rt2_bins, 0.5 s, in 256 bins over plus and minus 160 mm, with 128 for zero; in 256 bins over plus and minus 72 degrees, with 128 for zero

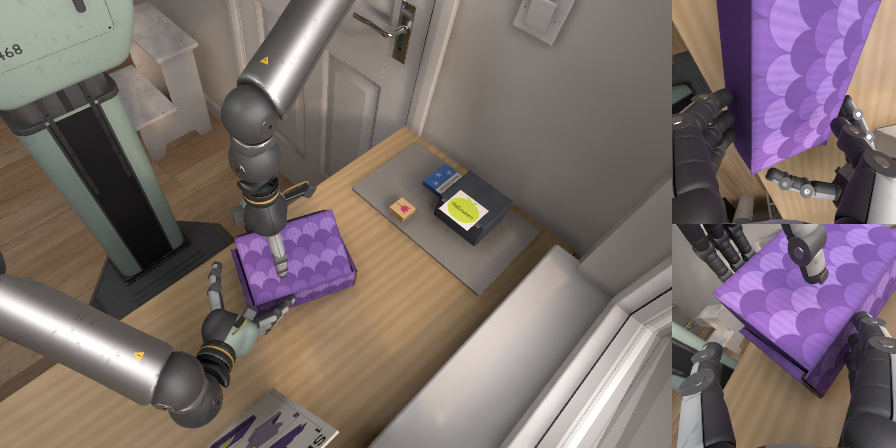R 501 51 852, -53 78 -34, 83 40 -38, 126, tips 0 -76 145, 23 75 146, 0 74 146, -23 74 146. L 474 123 898, 5 -1 -100, 95 -31 5, 100, tips 0 59 145, 23 -58 147, 0 -58 146, -23 -59 147. Base. Camera 848 -104 1608, -38 41 -83, 68 73 5

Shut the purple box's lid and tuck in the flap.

0 128 128 128 128 128 128 0 128 128 128 128 128 128 128 128 128 128 128 128 138 125 128 127 124 128 56 128 128 128 128 128 128 128 128 128 128 130 128 128 128 128
